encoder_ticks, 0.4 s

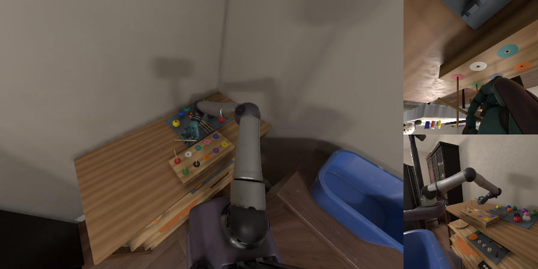R joints 16 72 45 62 1 103 82, 483 187 155, -68 73 7, -39 -28 -88, 0, tips 17 38 105, 19 53 108, 7 45 64, -10 42 57, -22 41 52. Torso joints 638. Base. Head -8 50. Camera 19 143 759, 63 -9 -77, -14 -99 0
2224,2862,2555,2749,2055,3223,2980,0,17,38,105,19,53,108,7,45,64,-10,42,57,-22,41,52,638,0,0,2048,1955,2619

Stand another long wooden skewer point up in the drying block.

2223,2831,2481,2805,2168,3232,3315,0,18,42,103,20,50,106,7,45,64,-10,42,57,-21,41,52,638,0,0,2048,1955,2619
